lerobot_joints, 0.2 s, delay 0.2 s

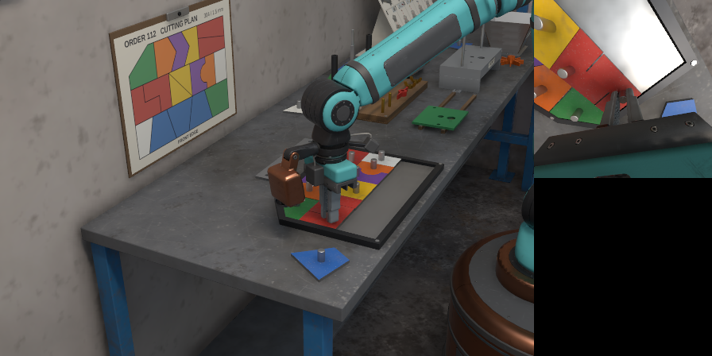R joints -47 8 106 0 65 -4, 506 474 808, 0 0 -100, -77 63 0, 13. Base. Camera 188 1612 1465, 33 -84 -44, -94 -35 -4
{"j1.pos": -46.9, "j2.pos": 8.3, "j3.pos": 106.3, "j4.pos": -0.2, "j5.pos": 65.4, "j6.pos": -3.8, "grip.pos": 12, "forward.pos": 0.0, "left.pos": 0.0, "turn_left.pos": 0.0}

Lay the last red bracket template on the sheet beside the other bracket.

{"j1.pos": -46.7, "j2.pos": 8.2, "j3.pos": 106.5, "j4.pos": 0.0, "j5.pos": 65.0, "j6.pos": -4.1, "grip.pos": 29, "forward.pos": 0.0, "left.pos": 0.0, "turn_left.pos": 0.0}
